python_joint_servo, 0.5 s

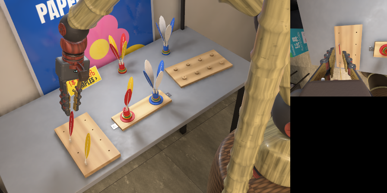R joints -41 21 29 83 23 41 9, 472 484 174, -8 28 -96, 26 -92 -29, 22. Torso joints 285. Base. Camera -275 441 873, 69 -20 -70, -34 -94 -7
arm.servo_j([-0.718, 0.373, 0.504, 1.447, 0.410, 0.723, 0.149])
arm.gripper.move(0.022)
torso.move(0.285)
base.move(0.000, 0.000, 0.000)

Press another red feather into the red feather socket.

arm.servo_j([-0.741, 0.444, 0.534, 1.413, 0.440, 0.655, 0.121])
arm.gripper.move(0.000)
